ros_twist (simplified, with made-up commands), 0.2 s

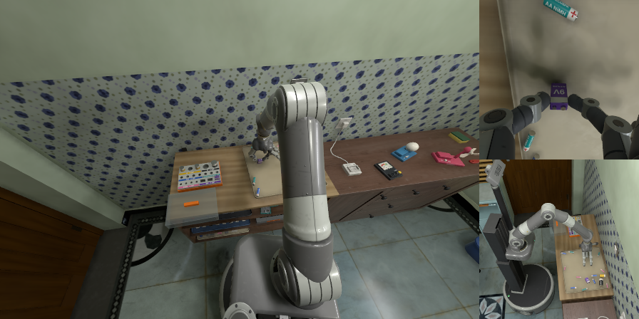R 628 82 905, 0 0 -100, 21 -98 0, 24, tips 0 -25 176, 30 122 159, 0 23 178, -30 120 161. Base. Camera 15 162 1652, 62 4 -78, 7 -100 0

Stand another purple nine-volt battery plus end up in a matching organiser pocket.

twist: {linear: {x: 0.000, y: 0.000, z: 0.000}, angular: {x: 0.00, y: 0.00, z: 0.00}}
gripper: {position: 0.022}
thumb: {thumb_x: 0.000, thumb_y: 0.000, thumb_z: 0.000}
index: {index_x: 0.000, index_y: 0.000, index_z: 0.000}
middle: {middle_x: 0.000, middle_y: 0.000, middle_z: 0.000}
ring: {ring_x: 0.000, ring_y: 0.000, ring_z: 0.000}
cmd_vel: {linear: {x: 0.000, y: 0.000}, angular: {z: 0.00}}
